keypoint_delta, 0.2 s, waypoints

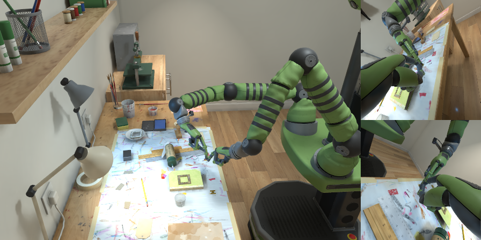R 51 867 1141, -2 97 -24, 67 -17 -72, 0, tips 35 92 109, 29 118 143, 5 30 68. L 160 867 1010, -24 97 1, 62 16 -77, 0, tips 35 -91 108, 29 -118 144, 5 -30 68. Camera 906, -1 51 86, 100 1 0

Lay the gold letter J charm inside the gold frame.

R498500492497500502494500500t500500500i499509497m500500500 L483500486498500505501500507t500500500i502490496m500500500
